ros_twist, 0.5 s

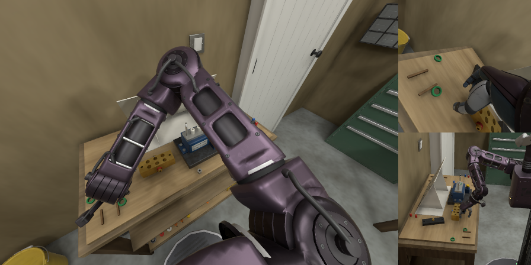R 394 81 99, 1 -5 -100, 96 29 0, 25, tips 12 13 105, 12 65 105, 6 37 62, -8 33 55, -18 33 50. Base. Head -32 47. Camera 119 -43 540, 58 -36 -73, -53 -85 0

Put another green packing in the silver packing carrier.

twist: {linear: {x: -0.010, y: 0.053, z: -0.074}, angular: {x: 0.07, y: 0.03, z: -0.04}}
gripper: {position: 0.025}
thumb: {thumb_x: 0.000, thumb_y: 0.000, thumb_z: 0.000}
index: {index_x: 0.000, index_y: 0.000, index_z: 0.000}
middle: {middle_x: 0.000, middle_y: 0.000, middle_z: 0.000}
ring: {ring_x: 0.000, ring_y: 0.000, ring_z: 0.000}
little: {little_x: 0.000, little_y: 0.000, little_z: 0.000}
cmd_vel: {linear: {x: 0.000, y: 0.000}, angular: {z: 0.000}}
head: {pan: 0.00, tilt: 0.00}
